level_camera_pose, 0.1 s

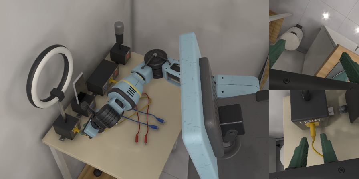R -216 1132 691, -56 80 22, 36 0 93, 26. L 21 871 144, 0 100 0, -17 0 -98, 110. Base. Camera 2024, 0 78 63, 100 0 0
R446783423444580522536500593026 L505718286500600500483500402110 B500500500

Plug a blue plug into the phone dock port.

R453782424441581507511500599030
